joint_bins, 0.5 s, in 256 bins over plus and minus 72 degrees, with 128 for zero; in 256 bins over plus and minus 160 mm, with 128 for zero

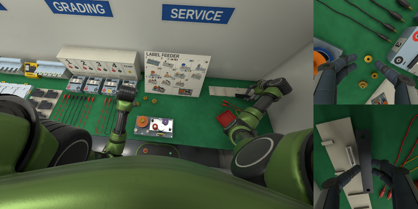R joints 43 30 73 25 -71 140, 564 -610 53, 0 0 -100, -100 8 0, 21, tips 0 -19 145, 12 20 146, -12 19 146. L joints -10 -11 132 -20 -85 -153, 423 199 85, 0 0 -100, 93 37 0, 38, tips 0 28 145, 12 -27 147, -12 -27 147. Torso joints 602. Base. Camera 93 4 785, 42 4 -91, 10 -100 0

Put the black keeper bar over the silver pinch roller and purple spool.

128 128 128 128 128 128 13 128 128 128 128 128 128 128 128 128 128 128 128 128 128 128 78 128 128 128 128 128 128 128 128 128 136 128 128 128
